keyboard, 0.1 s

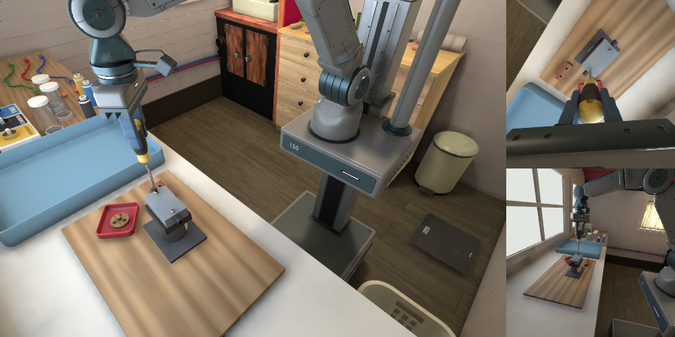R -225 325 452, -1 100 -1, 1 -1 -100, 29. Camera 616, 0 67 74, 100 0 0

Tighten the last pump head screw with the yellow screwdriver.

> s1 e11 x9
